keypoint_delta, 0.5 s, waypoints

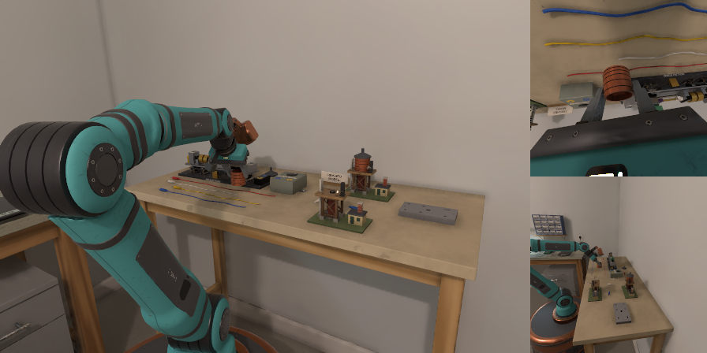R -100 311 1102, 19 80 57, -95 0 33, 47. Camera 396, -1 28 96, 100 3 0

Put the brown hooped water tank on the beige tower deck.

R580426441542499423601500472
